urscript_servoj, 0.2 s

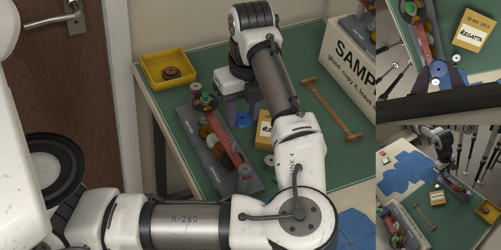R joints 39 100 -75 116 105 -99 -10, 637 143 141, 2 -1 -100, 100 -2 2, 37. Torso joints 571. Base. Camera 246 -487 908, 27 62 -74, 92 -39 1
servoj([0.6875, 1.7440, -1.3148, 2.0293, 1.8256, -1.7215, -0.1673])
rq_move(170)
set_torso([0.571])
set_base([0.000, 0.000, 0.0000])

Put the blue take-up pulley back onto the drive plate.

servoj([0.7670, 1.7328, -1.2931, 2.1226, 1.8489, -1.7242, -0.1505])
rq_move(190)
set_torso([0.572])
